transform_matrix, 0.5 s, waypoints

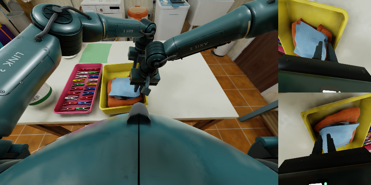R 393 3 965, 10 26 -96, -15 96 24, 15. L 520 17 959, -16 23 -96, 9 -96 -25, 15. Base. Head 0 55. Camera 102 0 1356, 57 0 -82, 0 -100 0
right matrix: -0.983 -0.149 0.105 0.393 -0.118 0.959 0.257 0.003 -0.139 0.240 -0.961 0.965; gripper: 0.015
left matrix: 0.983 0.088 -0.161 0.520 0.125 -0.965 0.232 0.017 -0.135 -0.248 -0.959 0.959; gripper: 0.015
base: 0.000 0.000 0.000
head: -0.002 0.960

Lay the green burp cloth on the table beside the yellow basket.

right matrix: -0.983 -0.137 0.120 0.393 -0.119 0.983 0.142 0.004 -0.138 0.125 -0.983 1.013
left matrix: 0.984 0.101 -0.147 0.519 0.118 -0.986 0.113 0.018 -0.133 -0.129 -0.983 1.007; gripper: 0.016
head: -0.003 0.959
